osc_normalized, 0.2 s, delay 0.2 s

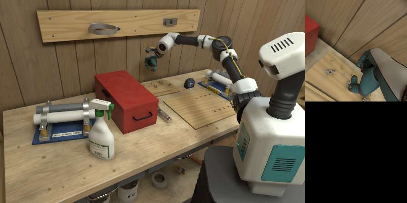R 480 -658 143, -1 0 -100, 66 -76 -1, 14, tips 17 27 107, 17 68 108, 7 44 74, -10 40 66, -21 39 59. Base. Camera 383 541 666, 4 -85 -53, -99 -10 8

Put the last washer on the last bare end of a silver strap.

[0.005, -0.042, -0.176, -0.003, 0.003, 0.015, 0.70, 0.000, 0.000, 0.000, 0.000, 0.000, 0.000, 0.000, 0.000, 0.000, 0.000, 0.000, 0.000, 0.000, 0.000, 0.000, 0.000, 0.000, 0.000]
